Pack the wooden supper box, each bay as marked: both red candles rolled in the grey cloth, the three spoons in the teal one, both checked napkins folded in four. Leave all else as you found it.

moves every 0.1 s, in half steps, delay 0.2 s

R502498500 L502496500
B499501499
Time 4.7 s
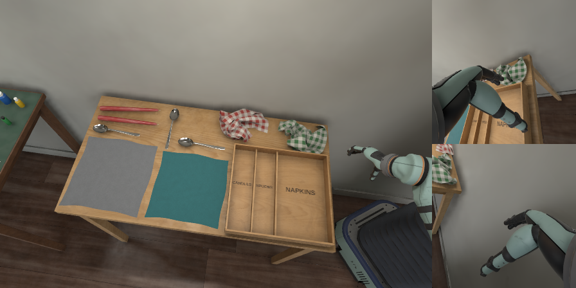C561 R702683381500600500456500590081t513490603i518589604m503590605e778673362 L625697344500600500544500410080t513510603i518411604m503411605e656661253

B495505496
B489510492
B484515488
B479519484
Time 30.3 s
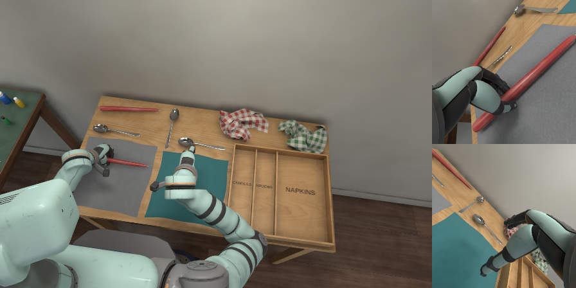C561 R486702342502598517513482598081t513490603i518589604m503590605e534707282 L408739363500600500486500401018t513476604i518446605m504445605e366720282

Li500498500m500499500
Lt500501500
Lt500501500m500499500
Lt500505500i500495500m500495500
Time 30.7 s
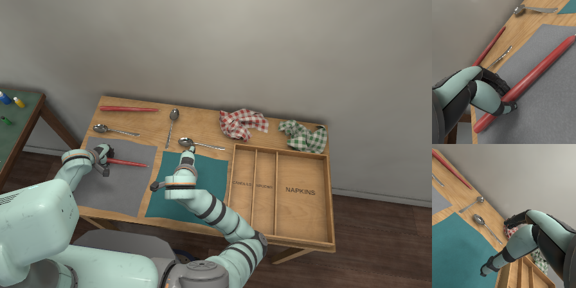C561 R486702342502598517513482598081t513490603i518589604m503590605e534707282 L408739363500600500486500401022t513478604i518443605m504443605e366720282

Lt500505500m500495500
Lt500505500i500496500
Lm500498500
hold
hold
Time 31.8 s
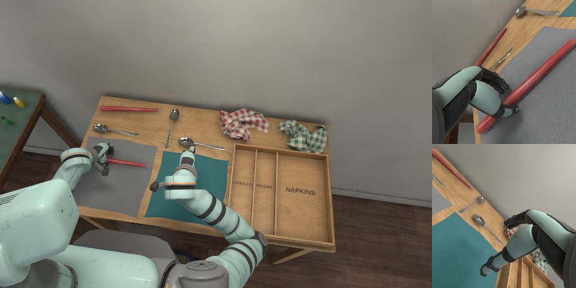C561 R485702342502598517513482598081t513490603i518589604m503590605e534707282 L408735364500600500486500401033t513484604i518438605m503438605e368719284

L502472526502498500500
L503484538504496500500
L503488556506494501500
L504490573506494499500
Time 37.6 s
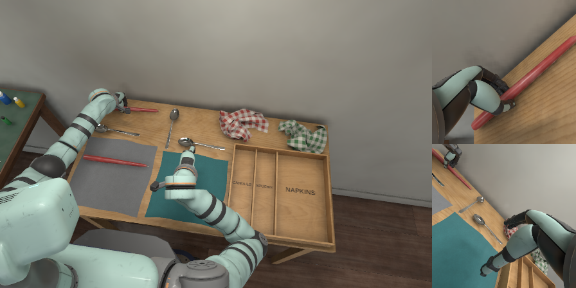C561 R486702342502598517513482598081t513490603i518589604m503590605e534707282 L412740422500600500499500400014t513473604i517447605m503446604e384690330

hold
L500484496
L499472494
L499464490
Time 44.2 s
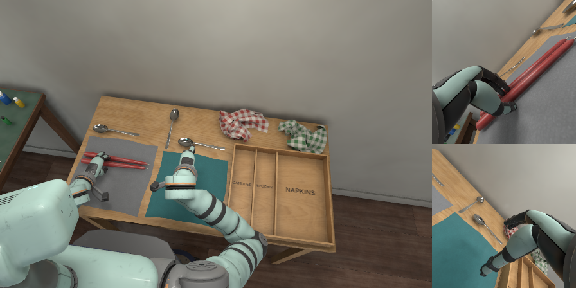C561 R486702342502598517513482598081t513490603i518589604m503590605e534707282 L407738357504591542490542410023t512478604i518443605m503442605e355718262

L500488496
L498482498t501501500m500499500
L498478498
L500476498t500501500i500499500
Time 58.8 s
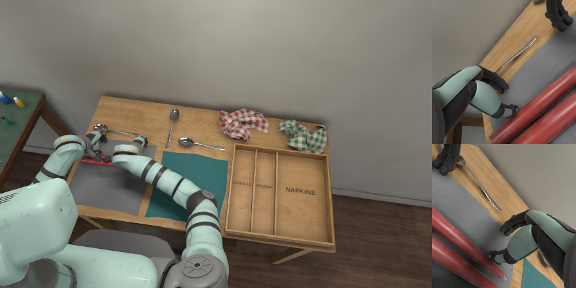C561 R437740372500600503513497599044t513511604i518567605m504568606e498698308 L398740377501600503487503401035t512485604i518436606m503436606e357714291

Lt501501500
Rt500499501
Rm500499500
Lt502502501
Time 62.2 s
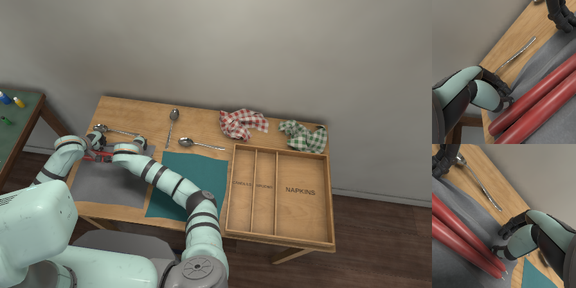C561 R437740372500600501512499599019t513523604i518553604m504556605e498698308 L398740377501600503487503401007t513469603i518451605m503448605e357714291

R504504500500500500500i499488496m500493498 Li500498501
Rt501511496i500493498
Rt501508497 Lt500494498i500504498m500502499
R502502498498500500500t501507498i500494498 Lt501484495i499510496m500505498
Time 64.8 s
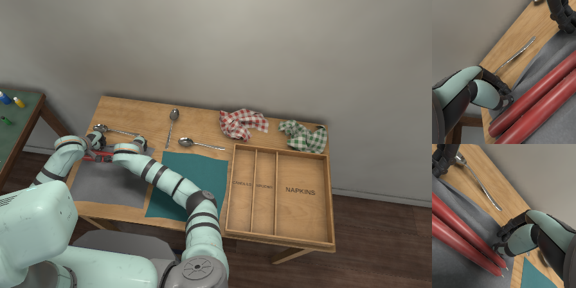C561 R437740372500600500512500599013t513526605i518552606m503552606e498698308 L398740377501600503487503401000t514465603i518453605m503454604e357714291

Rt500504499i500497499m500497499 Lt500496499m500501500
Ri500497499m500499499
Rt501509497i499495498m500498499 Lt500497499
Rt502515495i499492497m501496498
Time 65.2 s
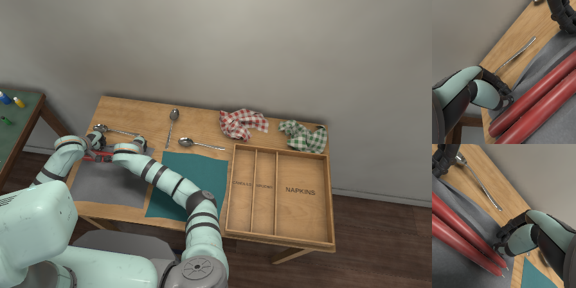C561 R437740372500600500512500599009t512527605i518549605m503549605e498698308 L398740377501600503487503401000t514465603i518453605m503454605e357714292

Rt503521492i499489496m501494498 Lt500498500i500502500
R502504500t502518493i500490496m500495498
Rt502513495m500497499
Rt503512494 Lt499499500
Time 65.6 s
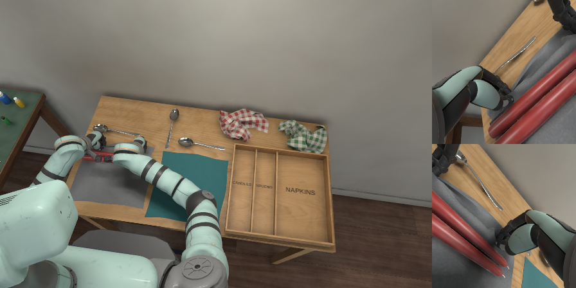C561 R437741372500600500512500599000t512538602i517543603m504545603e498698308 L398740377501600503487503401000t514465604i518453605m503454604e357714292

Rt503510495 Lt499500500i500501500
Rt503508497i498494498
Rt503507497m500498500 Lt499501500
Rt503506498i498495498m500499500 Lm500500501
Rt503506498i499496498
Rt502504499i500497499 Li499500500
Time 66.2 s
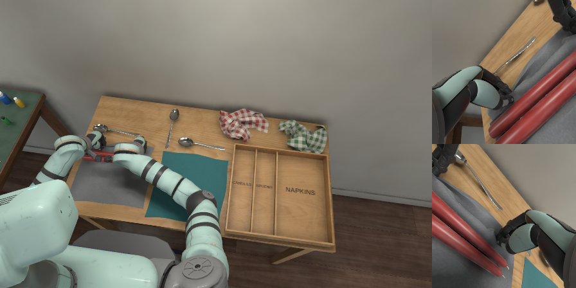C561 R437740372500600500512500599000t511539602i518543604m504545604e498698308 L398740377501600503487503401000t514466604i518453605m503454605e357714292

Rt502503499 Lt499501500
Ri500498499m500500501 Lm500499500
Rt502502500i500499500m500501501
Rt502501500 Li501500500
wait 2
Rt502499500i500500501
Rt501498501i500501501m500502501 Lt500499500i500501500
Rt501498501 Lt501490497i499506498m500503499
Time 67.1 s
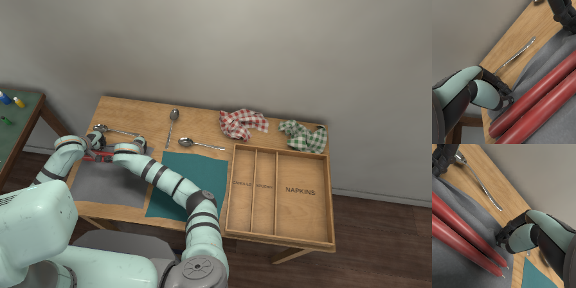C561 R437740372500600501512499599000t511536603i518543604m504545604e498698308 L398740377501600503487503401000t513466604i518454605m503454605e357714291

Rt501498501i500502501 Lt502481491i499513494m500507497
Lt503474486i499517491m501509495
Lm501508496
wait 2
R502502498 L498500498
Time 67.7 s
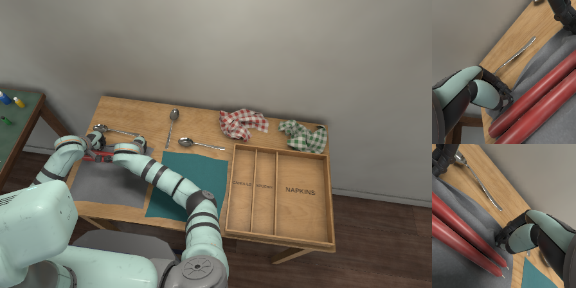C561 R437740372500600501512499599000t511536603i518543605m504546604e498698308 L398740377501600503487503401000t513465603i517453605m504456604e357714291

R502498498 L498496498
R502494498 L500490498
R502488498 L500484496
R502482498i500501500 L500478496
R500480496t501498500i500502500 L500478496
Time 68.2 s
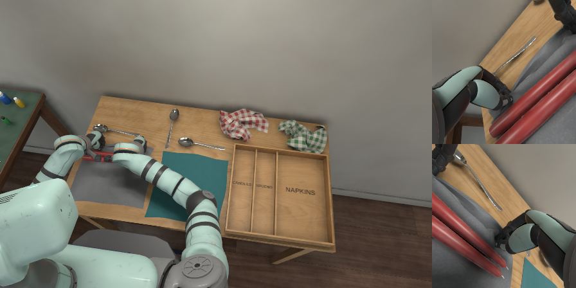C561 R437740372500600500512500599000t512534604i518544605m504546605e498698308 L398739377501600503487503401000t513465603i516453605m504456604e357714291

R500484496 L502482496
R502488498 L502486496
L502490498
hold
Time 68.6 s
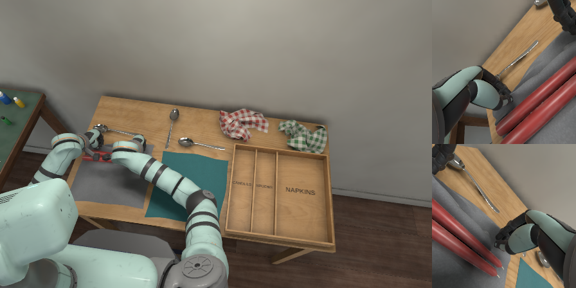C561 R437737372500600500512500599001t513533604i518546605m504546605e498698308 L398736377501600503487503401000t513465603i516453605m504456604e357714292

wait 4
R502496498
hold
hold
R500498498t500497500i500502500m500503500 L500496498500500496500
R496496500t500496500i500504500m500504500 L500496498499500490500
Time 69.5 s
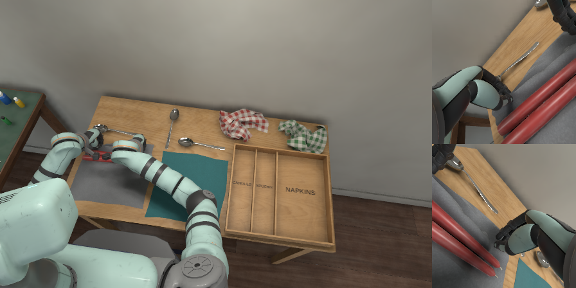C561 R437736372500600500512500599001t513532604i518546605m504546605e498698309 L398735377501600503487503401000t513465603i516453605m504456604e358714292

R494494501t500495500i500504500m500504500 L498496498499500488500
R492494501i500503500e493490509 L498496498499500488500
R490494501t500496500i500504500m500504500 L500498496497500486500
R490494503 L500498498497500486500
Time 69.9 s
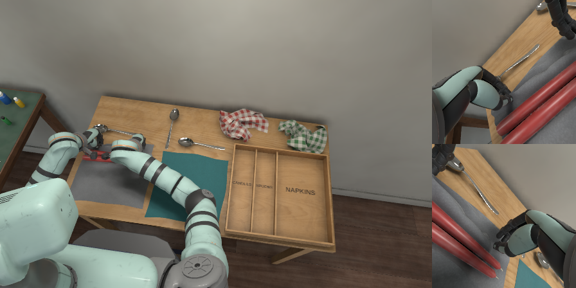C561 R436736373500600500512500599009t513528604i518550605m504550605e497697309 L398735377508600502487503401000t513465603i516453605m504456604e356714291

R490494503t500496500i500505500m500505500 L498496498499500488500
R490494501 L498496496499500488500
R490494501t500495500i500504500m500504500 L500496496499500488500
R490496503i500503500 L500496498499500488500
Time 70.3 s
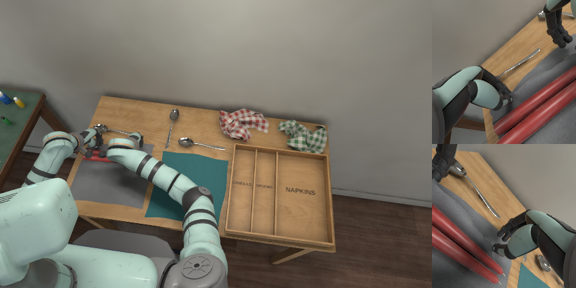C561 R434735374500600500512500599016t512525604i518554605m504554605e495696310 L398735376517599500488502401000t513465603i516453605m504456604e355714290

R492496503t500495500i500504500m500504500 L500496498499502488500
R494496501 L500496498499502486500
R496494500t500496500i500505500m500505500 L498496498499500488500
R496496500 L498496498499500488500
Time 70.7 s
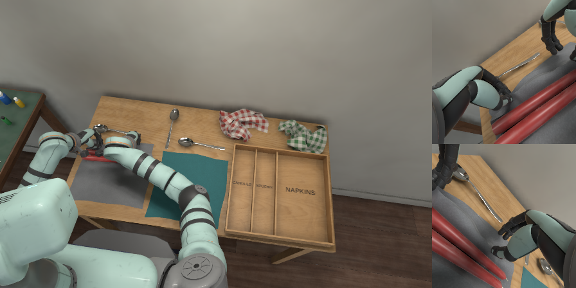C561 R431735375500600500512500599025t512520604i518558605m504558605e492695311 L398735376526596499487503401000t513465603i516453605m504456604e354714289

R498500500
R500504498
R500508498
R500512500
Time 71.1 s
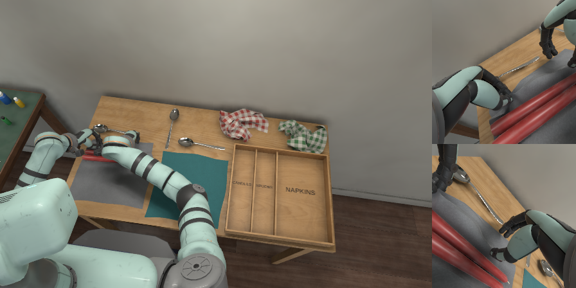C561 R430735375500600500512500599033t512517604i518563605m503563605e491694311 L398735376534594498487503401000t513464603i516453605m504456604e353714288

R500514500
R500516498
R500512498
R502508498
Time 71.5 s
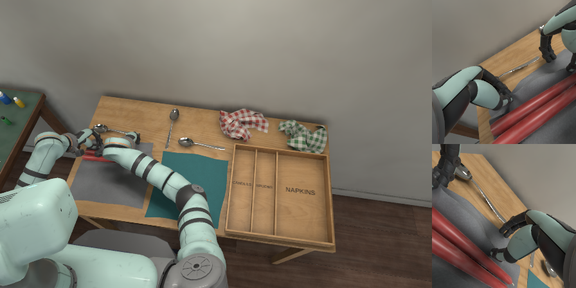C561 R430738376500600500512500599034t512517604i518563605m503563605e490694311 L398735376534594498487503401000t513464603i516453605m504456604e353714288

R502504498
hold
Rt501499501 L502498500
Rm500500501
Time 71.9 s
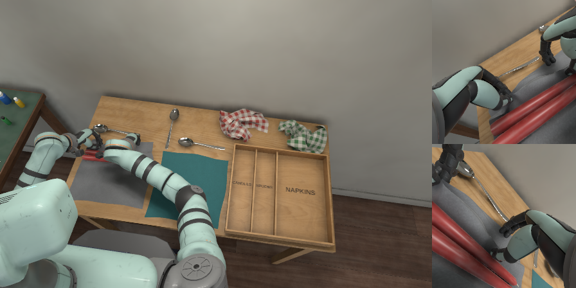C561 R430740376500600501512499599033t512517604i518563605m503563605e490694311 L398734376534594498487503401000t513464603i516453605m504456604e353714288

hold
hold
R502504496t501503500i500498500m500499500
R503504494t501512498i500493499m500496499
R503504492t502522494i500486497m500492498
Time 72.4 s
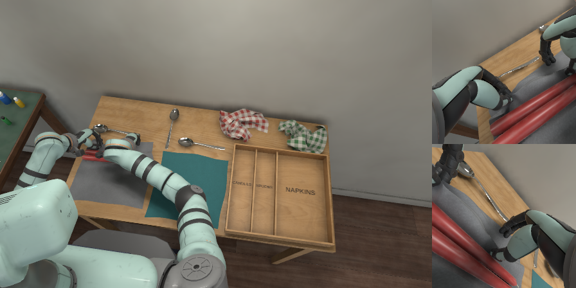C561 R430740376500600500512500599033t512517605i518563605m503563605e490694311 L398735376534594498487503401000t513464603i516453605m504456604e353714288

R503504492t503529490i499482495m500490497
R503502494t503523491i499485495m500491498
R503500492i500490497m500493499
R501498492t501510496m500495500
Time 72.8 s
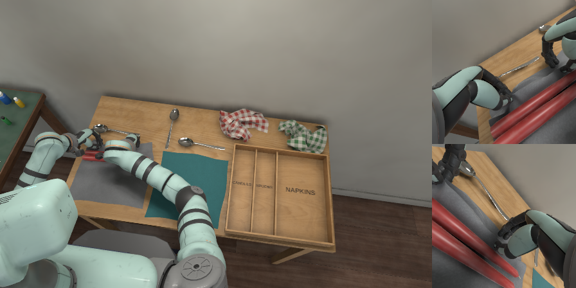C561 R429741375500600500512500599005t514535600i517551603m504555603e490695310 L398735376534594498487503401000t513464603i516453605m504456604e353714288

R501498492t501511496i500489497m500496500
Rm500496499
R503500494t501508497i499490497m500497499
Rt500504499i499492498m500498500
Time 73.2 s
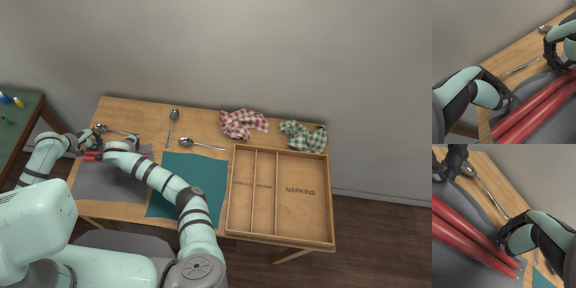C561 R429740374500600501512499599000t514539600i518550603m503549603e490696310 L398735376534594498487503401000t513464603i516453605m504456604e353714288

Rt500500501i499495499m500499501
Rt499498502i500497500m500500501
Rt499497502i500498500
Rt499496501i500499500
Rt500497501
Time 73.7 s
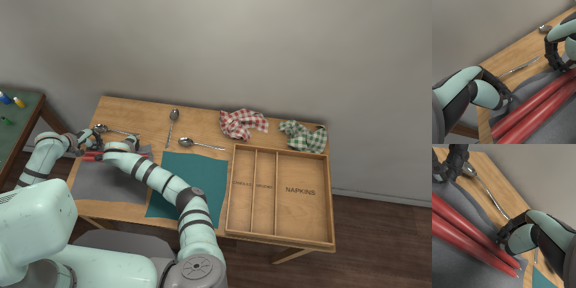C561 R429740373500600501512499599000t514536602i518549604m503549604e490696310 L398735376534594498487503401000t513464603i516453605m504456604e353714288

Rt500497501i500501501m500501501
Rt500497501
Rt500497501
hold
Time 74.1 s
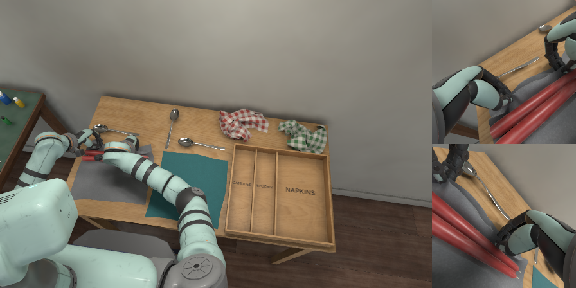C561 R429740373500600501512499599002t513534603i518548604m503549604e490696310 L398735376534594498487503401000t513464603i516453605m504456604e353714288

hold
Ri500502501
Ri500501500
Rt501507498i500496499m500498500
Rt502517493i499490496m500495498
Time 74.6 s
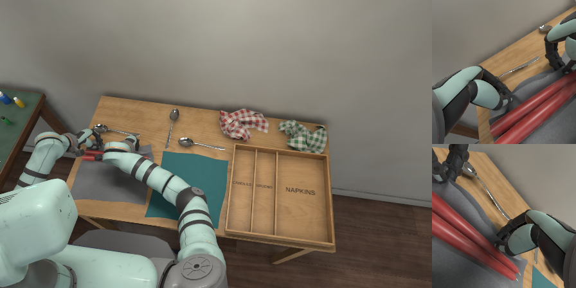C561 R429740373500600501512499599004t513532604i518548605m503549605e490696310 L398735376534594498487503401000t513464603i516453605m504456604e353714288

Rt503525487i499484492m501492496
Rt503523488i499485493
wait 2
R502502498t503523488i499484493m500493497
hold
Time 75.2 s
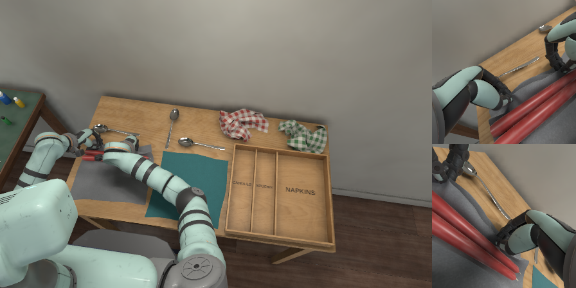C561 R429740373500600501512499599000t514535603i518546604m504546604e490696310 L398735376534594498487503401000t513464603i516453605m504456604e353714288

hold
R502498496
R502492496
R502486496m500493497 L500494496
R503480494
R503480494e504494504 L502494496
R501482494i498483492m500492496e504494504 L503494494
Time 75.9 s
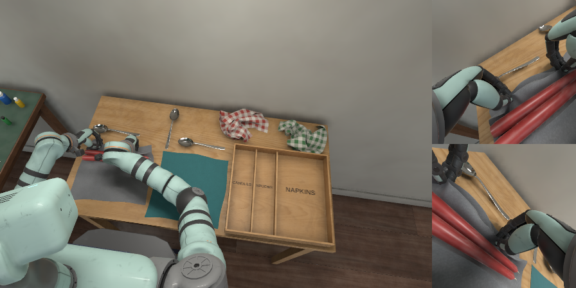C561 R429739373500600500512500599000t514536603i518546604m504546604e491696309 L398735376534594498487503401000t513464603i516453605m504456604e352714288

R501482490504500502500t503524487e506502501 L501492494502500502500
R503484488505500507500 L501490492
R503486484505500507500 L501488488504500504500
R502486480503500506500 L501488484504498504500
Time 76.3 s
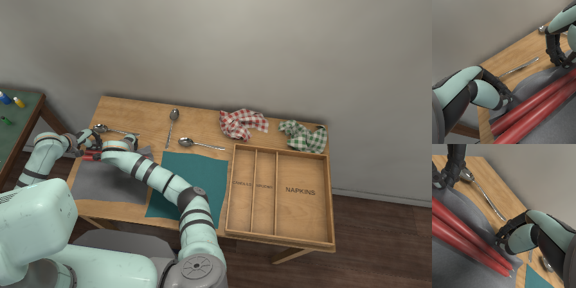C561 R429736372499600501512499599000t514536603i519546604m504545604e492696310 L398734375534594499487503401000t513464603i516453605m504456604e352714287

R500486478503500506500t503523488 L500488482504498504500
R500486480505500507500 L500486482504500504500
R502488480505500507500 L501486484504500504500
R502488480505500507500 L501488484504500504500
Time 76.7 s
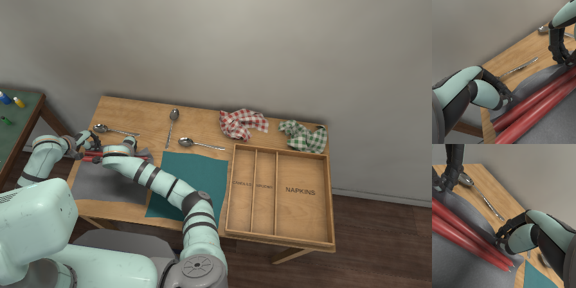C561 R429733368493600505512495599000t513537603i520545604m504545604e496700307 L397731372530595502488506401000t513464603i516453605m504456604e351714284

R501490484505500507500 L501490486504500504500
R501492488505500507500 L501492490504500504500
L501494494
hold
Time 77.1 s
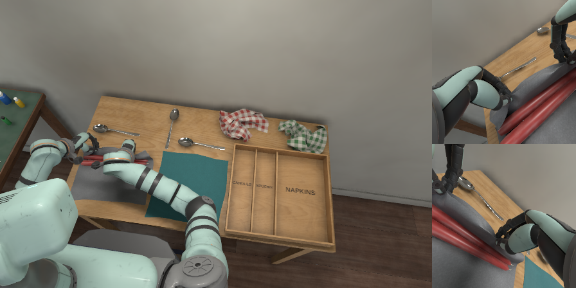C561 R429731365488599510513492599000t513537603i520545604m504545604e498702304 L397730370527596505488508401000t513464603i516453605m504456604e351715282

hold
L502498498
hold
hold
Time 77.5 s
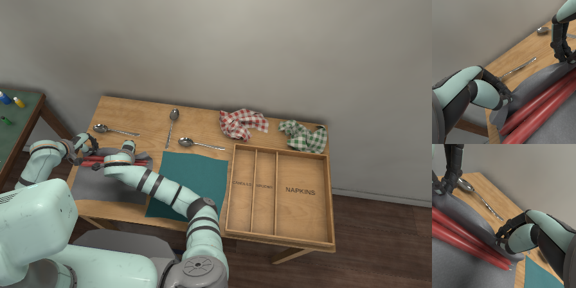C561 R429731364488599511513491599000t513537603i520545604m504545604e498702304 L397729369527596505488509401000t513464603i516453605m504456604e351715282

hold
hold
R501496490504500502500 L501496492504500500500
R501496484508498503500 L499496486508500503500
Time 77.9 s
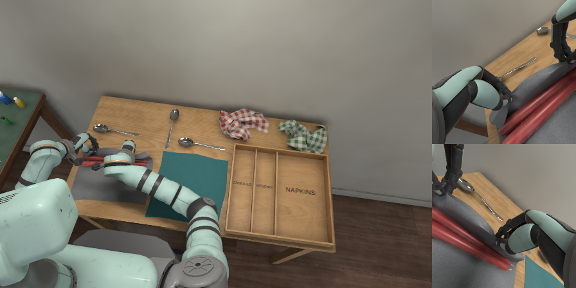C561 R429731364488599511513491599000t513537603i520545604m504545604e498702304 L397729369527596505488509401000t513465603i516453605m504456604e351715282

R500496478508498501500 L500496480508500503500
R498496474508500501500 L500496478508500503500
R498496474508500503500e509508491 L498498478510500503500
R500496476508500503500e509506493 L498498478508500503500
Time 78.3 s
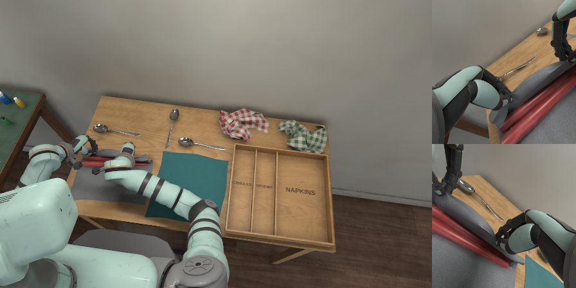C561 R429730361487598515512486598000t513537603i520545604m504545604e500705301 L397729366525596510487513402000t513465603i516453605m504456604e350715277

R500496476508500501500 L500498478508498503500
R500498476508500501500 L500498478508498503500
R500498478506500501500 L498498478508500501500
R500500480506500499500 L498500480506500501500
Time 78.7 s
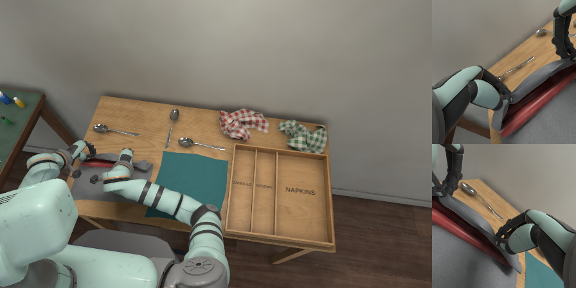C561 R428730357485597521512481597000t513537603i520545604m504545604e501706300 L396729363524596516488519403000t513465603i516453605m504456604e350716271

R500504480506500499500 L500502480506500503500
R500506480506500501500 L500506480506500503500
R500506480504500500500 L498508478506500501500
R500506482504500498500 L500506478506500501500
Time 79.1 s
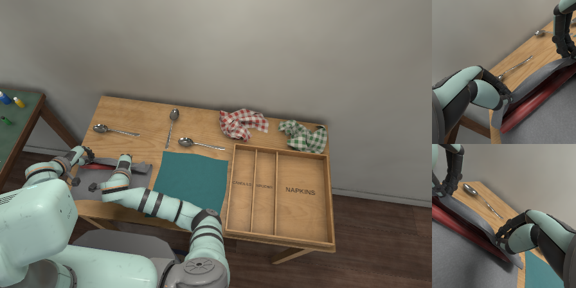C561 R428731352486596526512476596000t513537603i520545604m504545604e502709296 L395730358522595521488524404000t513465603i516453605m504456604e350716263

R499506484506500499500 L500506482506500501500
R501508484506500501500 L499508484506500501500
R501506486506500501500 L499506486506498503500
R501502490 L501504488504498502500
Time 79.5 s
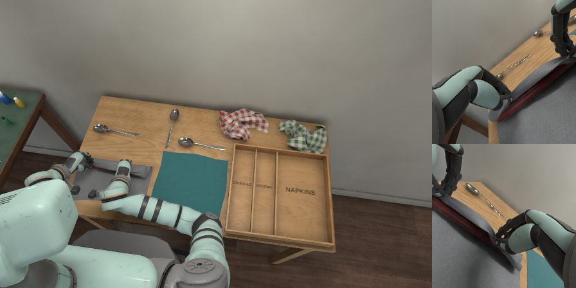C561 R427733349486594530512472595000t513537603i520545604m504545604e503710294 L395732354522594525488528405000t513465603i516453605m504456604e350716256

R501500494502500500500e504496504 L501500494502500500500
hold
L500498498
hold
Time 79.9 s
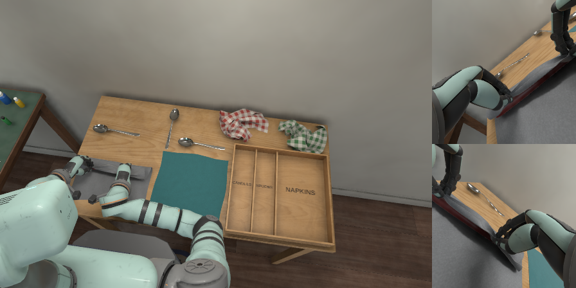C561 R427734347486594532512469594000t513537603i520545604m504545604e503710294 L394734353521594528488531406000t513465603i516453605m504456604e350715254

hold
hold
R503500494502500500500 L501500492504500500500
R501504490504500500500 L501504486
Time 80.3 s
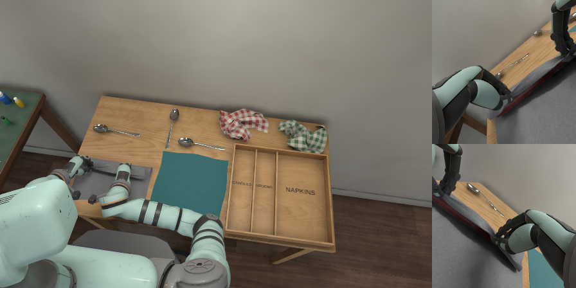C561 R427734347486594532512469594000t513537603i520545604m504545604e503710294 L394734352521594528488531406000t513465603i516453605m504456604e350715254

R501508488506500499500t503523487 L501506484504500500500
R501508490 L499508484506500499500
R501508494502500500500 L499508490
R500508496 L501508494
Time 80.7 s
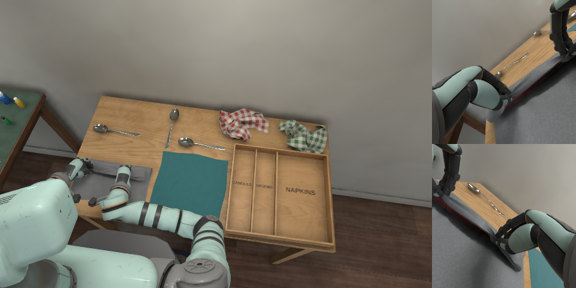C561 R427736346487593535512466593000t513537603i520545604m504545604e503711292 L394735350521593530488533407000t513465603i516453605m504456604e351714249

R502508498 L502508496
R502508498 L500508498
R502506498 L500506498
R500502498 L500504498
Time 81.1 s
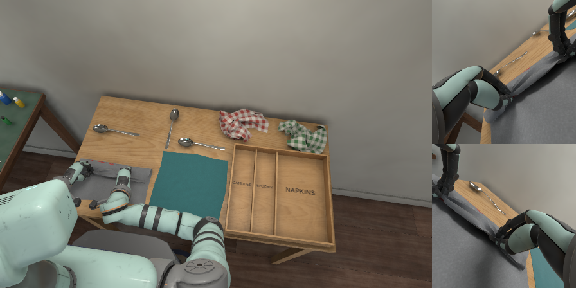C561 R427738345487593535512466593000t513537603i520545604m504545604e503711292 L394738349522592531488535407000t513465603i516453605m504456604e351714247

R500500498
L502500498
hold
hold
